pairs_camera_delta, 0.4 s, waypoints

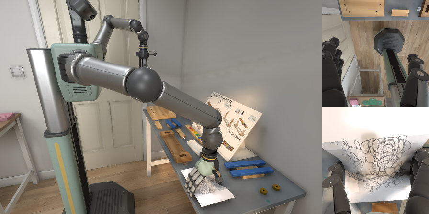R 188 336 693, -1 93 36, -96 10 -26, 126, tips 0 -70 146, 23 74 145, 0 74 146, -23 74 146. L -124 -270 1205, -2 93 36, 21 35 -91, 126, tips 0 76 145, 23 -74 147, 0 -74 147, -23 -74 147. Base. Camera 575, 1 -93 -36

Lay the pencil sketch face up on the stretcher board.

R: position x=-1 y=+0 z=+0 rotation rx=-0.1 ry=+0.4 rz=+0.2 grip=-38 thumb thumb_x=+0 thumb_y=+25 thumb_z=+4 index index_x=+0 index_y=-17 index_z=+5 middle middle_x=+0 middle_y=-17 middle_z=+5 ring ring_x=+0 ring_y=-17 ring_z=+5 | L: position x=+0 y=+0 z=+0 rotation rx=+0.0 ry=+0.0 rz=-0.1
